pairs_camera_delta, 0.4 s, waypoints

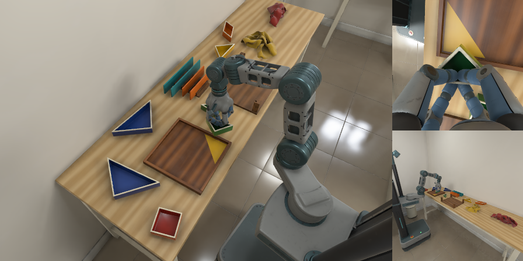R 103 -39 1095, 9 68 72, -38 -65 66, 6, tips 0 -12 156, 12 0 156, 0 13 156, -13 0 156. Base. Camera 963, 2 -60 -80

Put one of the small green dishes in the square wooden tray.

position x=-21 y=+25 z=-21 rotation rx=-0.4 ry=+16.2 rz=+22.3 grip=-6 thumb thumb_x=+0 thumb_y=+19 thumb_z=-12 index index_x=-30 index_y=+0 index_z=-21 middle middle_x=+0 middle_y=-31 middle_z=-21 ring ring_x=+29 ring_y=+0 ring_z=-21
